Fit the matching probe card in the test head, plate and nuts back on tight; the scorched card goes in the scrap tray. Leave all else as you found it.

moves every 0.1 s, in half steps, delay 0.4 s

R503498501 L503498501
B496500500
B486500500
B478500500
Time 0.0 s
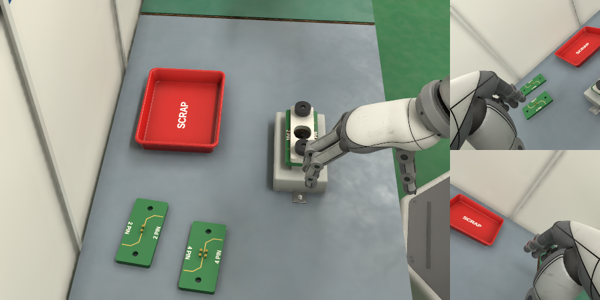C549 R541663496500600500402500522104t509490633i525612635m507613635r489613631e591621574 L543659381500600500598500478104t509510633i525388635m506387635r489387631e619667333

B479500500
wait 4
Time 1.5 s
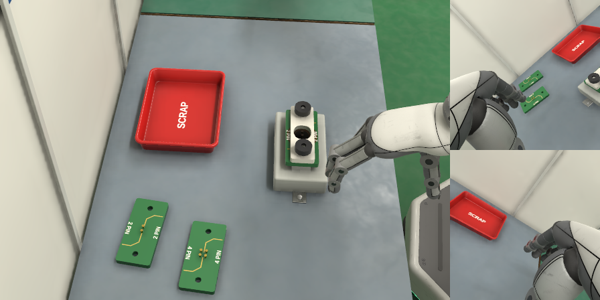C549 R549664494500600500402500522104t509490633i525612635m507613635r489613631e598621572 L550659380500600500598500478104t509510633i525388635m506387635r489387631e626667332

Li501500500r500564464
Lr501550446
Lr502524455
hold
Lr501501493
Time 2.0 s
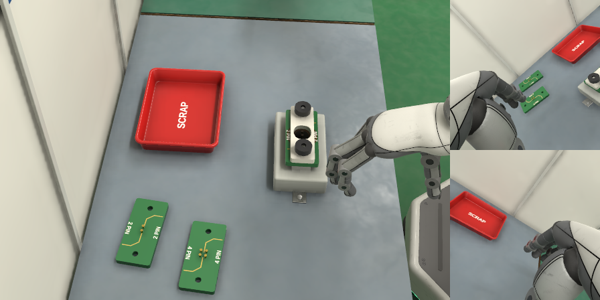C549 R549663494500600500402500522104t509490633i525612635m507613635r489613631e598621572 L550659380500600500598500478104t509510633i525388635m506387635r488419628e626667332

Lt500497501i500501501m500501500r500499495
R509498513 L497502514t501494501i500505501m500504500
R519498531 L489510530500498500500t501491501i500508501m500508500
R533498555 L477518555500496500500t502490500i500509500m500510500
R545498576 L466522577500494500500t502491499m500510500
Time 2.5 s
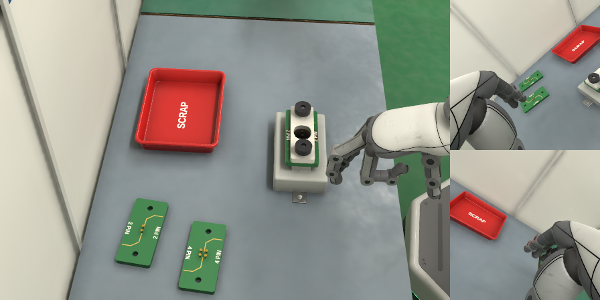C549 R549663494500600500402500522104t509490633i525612635m507613635r489613631e598621572 L550659380500600500598500478104t509510633i526388635m507388635r490457574e626667332

R545498576 L468522578498494501500t501491500m500510500
R537498564 L475520563499494503500t501491500i500503499m500510500e506412513
R531498549 L478518549502494503500t502490500i500507499m500511500e500430514
R531498544 L479518544504494502500t502490500i500509500m500511500e467484515
R535498558 L476520550503494501500t502490500i500510500m500511500e426546517
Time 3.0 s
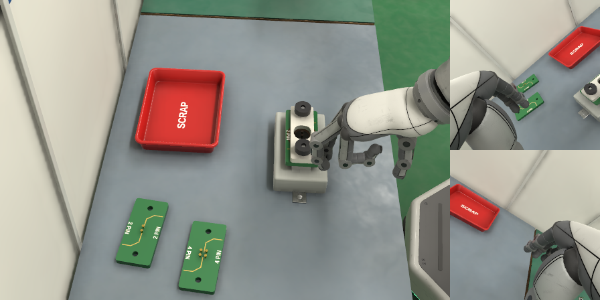C549 R557664508500600500402500522104t509490633i525612635m507613635r489613631e606621586 L543664394501600499598499482077t511495634i526400636m506402635r489456572e625653333

R542498575 L472524561501494502500t501491500i500510500m500511500
R540498572 L474526564499494503500t501491500i500511500m500510500
R533498555 L479528558498494501500t501493500i500511500m500505500
R520498530 L483534546500494500500t500498500i500505500m500503500
L485540535t500498500i500505500
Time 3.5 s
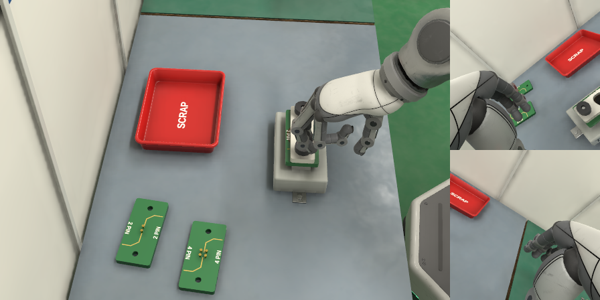C549 R565663523500600500402500522104t509490633i525612635m507613635r489613631e616622601 L537670407501600500599499488047t514479634i525413636m506419635r489456572e614652338

L489546527501498502500t500494499i500505499m500504499r500500499
L490550521500498500500t500501500i500501500m501500500
L496548515500498500500t500501500i500501500
L498544508m500499500
L502528503r500500501
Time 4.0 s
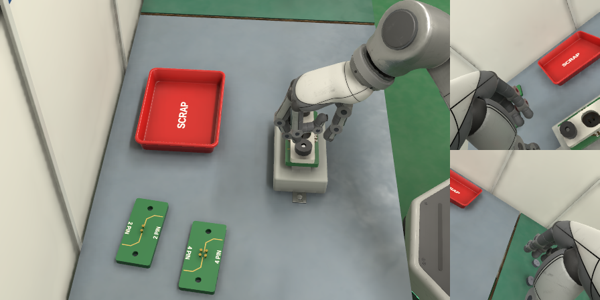C549 R569663530500600500402500522104t509490633i525612635m507613635r489613631e623623607 L531680418500600500600500492030t515472634i526425635m506426635r489456572e600662345

Lt500499500
L503500501
hold
hold
hold
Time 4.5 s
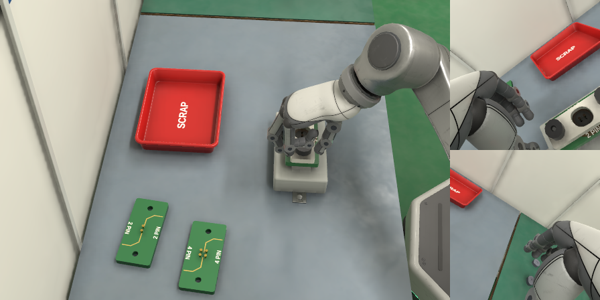C549 R569663530500600500402500522104t509490633i525612635m507613635r489613631e623623607 L530690420500600500600500493030t515473634i526426635m507426635r489456572e599668345

hold
R506498501 L504494502
hold
R504498502
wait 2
L501510502
L501522502
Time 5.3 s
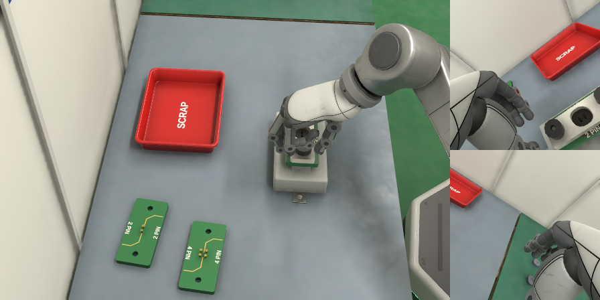C549 R570663530500600500402500522104t509490633i525612635m507613635r489613631e623623607 L531689420500600500600500493030t515472634i526426635m507426635r489456572e599667345

L502532499
L502532499
L501520502
L497506507
L490498531
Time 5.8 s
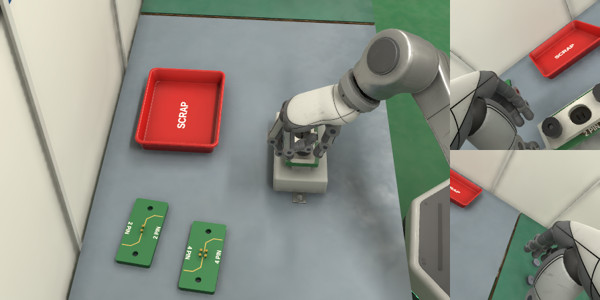C549 R570663530500600500402500522104t509490633i525612635m507613635r489613631e623623607 L530693420500600500600500493030t515472634i526426635m507426635r489456572e600669345

L485498559
L483498575
L492498573
L523500545t502487499
L555498509t502490499
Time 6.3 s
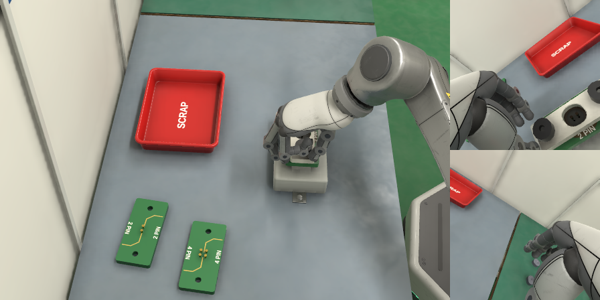C549 R570663530500600500402500522104t509490633i525612635m507613635r489613631e623623607 L529697424500600500600500493031t515473634i526426635m507426635r489456572e598672347

L558496467t500498500
L537496441t500501500
L518498427m500501500
L505502426499498498500m498513498
L482502449i497510499m499515497
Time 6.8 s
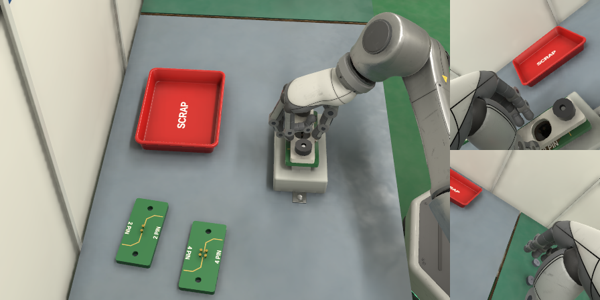C549 R570663531500600500402500522104t509490633i525612635m507613635r489613631e623623607 L535697433500600500600500493028t515470634i526426635m507425635r489456572e591675352

L460502484i496516498m500505499
R501498502 L456500531i498509498m500499500
L467500562i500501500
L481498574i501498500
L494496572
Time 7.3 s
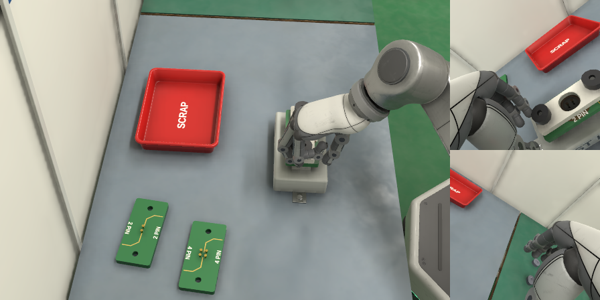C549 R570663530500600500402500522104t509490633i525612635m507613635r489613631e623623607 L532696420500600500600500493028t515472634i525427636m507429635r489456572e601671344

L525498546t502486499i500498500
L556498507t502490499
L558496467t500498500
L538496439t500501500
L516498428
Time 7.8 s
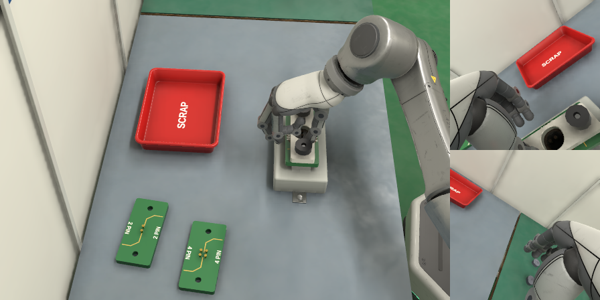C549 R570663531500600500402500522104t509490633i525612635m507613635r489613631e623623607 L529697436501600499600499493031t515474634i525427635m507427635r489456572e587677356

L505502426m498513497
L482504449i498510499m499516497
L460504484i497516499m500505499
L454500529i499510499m500499500
L467498562i500501500m500497501
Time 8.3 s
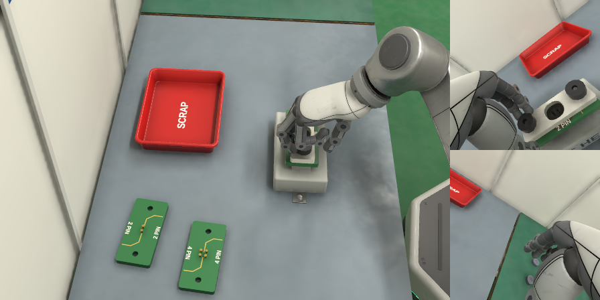C549 R570663531500600500402500522104t509490633i525612635m507613635r489613631e623623607 L536696425499600500600501492039t515472634i528414636m507419637r489456572e598673347

L481496574i500498500
L494496572i500497500
L525498546t502486499
L557500509t502490499
L557496466t500498500e546482454
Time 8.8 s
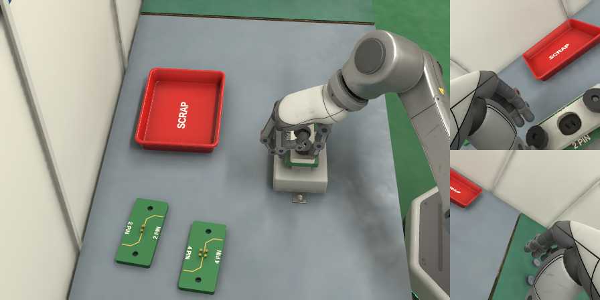C549 R570663530500600500402500521104t509490633i525612635m507613635r489613631e623623607 L527697429501600500600499493041t513485635i525428635m507426635r489456572e591676353

L537498438t500501500
L518498427
L506502428m498512497
L482502449i497510499m499515496
L460502484i497516498m500505498
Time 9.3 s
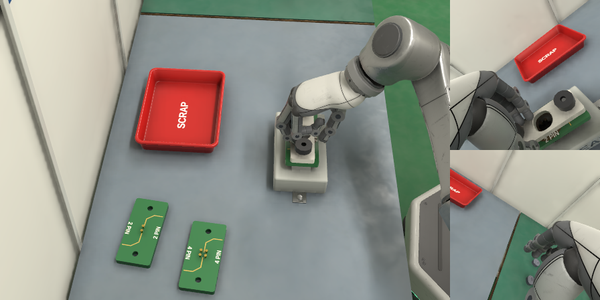C549 R570663531500600500402500522104t509490633i525612635m507613635r489613631e623623607 L536696430499600500600501493034t515471634i525427635m509415638r489456572e594674349

L456500531i499509498m500500501
L469500560i500501500m500498501
L481498574i500498501m500498501
L494496572
L523498545t502486499
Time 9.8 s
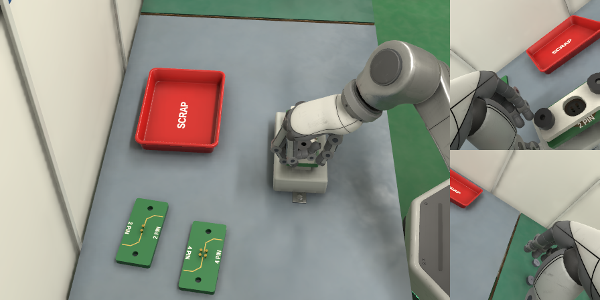C549 R570663530500600500402500522104t509490633i525612635m507613635r489613631e623623607 L530697423500600500600500493028t515472634i525429635m507428635r489456572e598673347

L556498507t502491499
L558496467t500498500
L538498439t500501500
L518498427
L505502426m498512497
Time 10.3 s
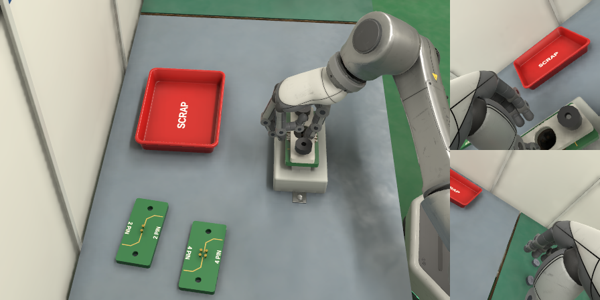C549 R569663531500600500402500522104t509490633i525612635m507613635r489613631e623623607 L532697435500600500600500493028t515471634i525427636m507426635r489456572e588677355

L481504448m498516496
L461502478i497516498m500505499
L466498499m500500501
Li500501500m500498501
L499498503i501498500m500498500
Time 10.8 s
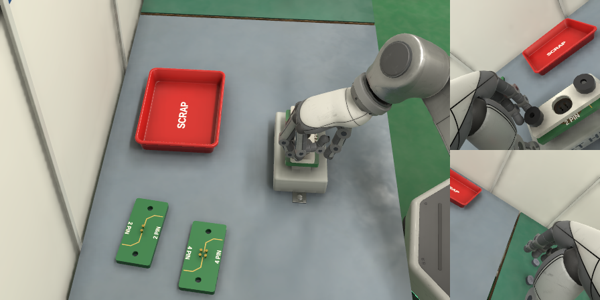C549 R570663531500600500402500522104t509490633i525612635m507613635r489613631e623623607 L534696421500600500600500493032t515472634i526421636m507427635r489456572e602672343

hold
L501498504
L494498531
L485498559
L482498573
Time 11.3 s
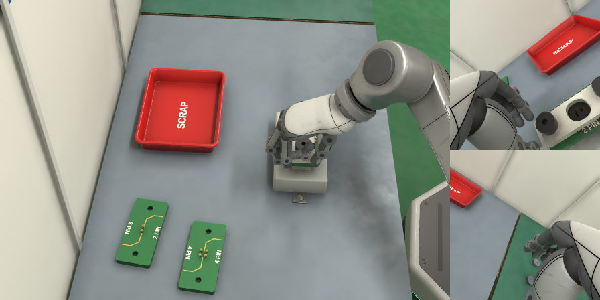C549 R570663530500600500402500522104t509490633i525612635m507613635r489613631e623623607 L530697420500600500600500493029t515472634i526427635m507426635r489456572e600673345

L492498573
L525500546t502486499
L557500509t502490499
L557496466t500498500
L537496441t500501500
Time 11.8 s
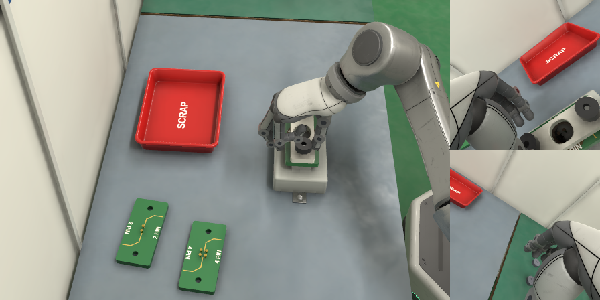C549 R570663530500600500402500522104t509490633i525612635m507613635r489613631e623623607 L527696433500600500600500493037t514479635i526427635m507426635r489456572e588677356

L518498427
L505502426m498512498
L482502449i496509499m499515497
L460502484i496516498m500505499
L457500530i498510499m500499500
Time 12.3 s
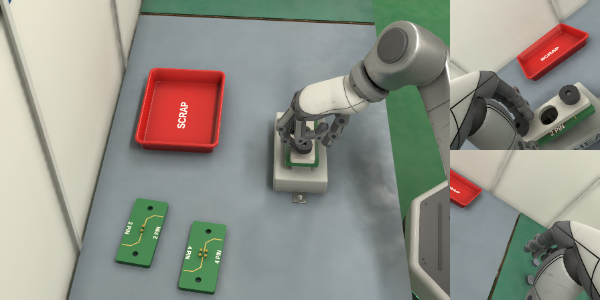C549 R570663531500600500402500522104t509490633i525612635m507613635r489613631e623623607 L536696427499600500600501492039t515472634i529418636m508415637r489456572e598674347

L467500562i500501500
L481498574
L494496572i501497500
L525498546t502486499
L556500510t502491499
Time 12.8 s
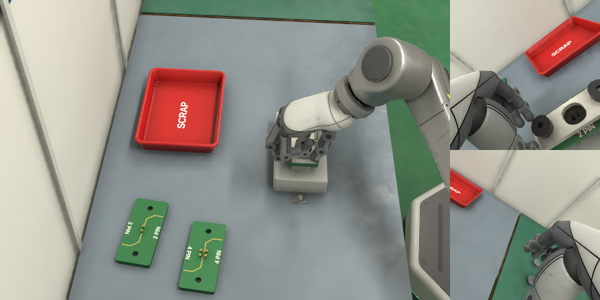C549 R570663530500600500402500522104t509490633i525612635m507613635r489613631e623623607 L528697426501600500600499493034t514478635i525429635m507427635r489456572e594676350

L558498467t500498499
L536496439t500501500e561474444
L518498427
L506502428m499513498
L481502452t500501500i497510499m500514497
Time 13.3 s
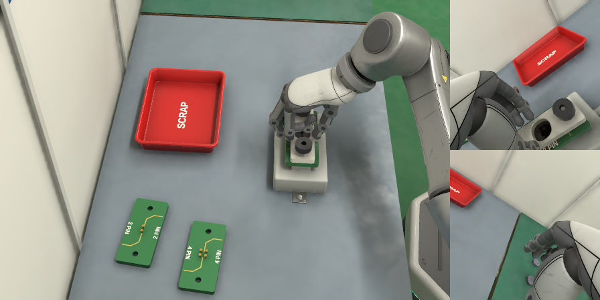C549 R570663531500600500402500522104t509490633i525612635m507613635r489613631e623623607 L535697433500600500600500493028t515470634i526427635m507425635r489456572e591677353

L459500487i497516499m500504499
L457498532m500499500
L471498556i500501500
L501498543i500498500
L524498517
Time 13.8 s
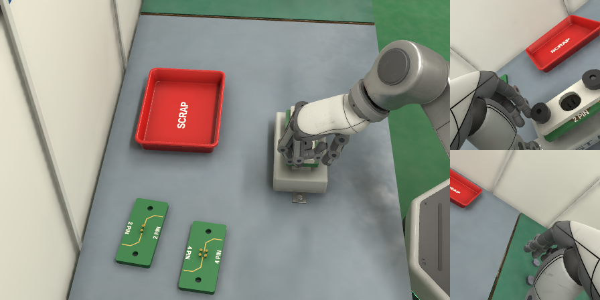C549 R570663530500600500402500522104t509490633i525612635m507613635r489613631e623623607 L533697420500600500600500493029t515472634i526425635m507428635r489456572e602672343

L523500501t501491499
hold
Lt500499500
hold
Lt500500501i500501500m500501500
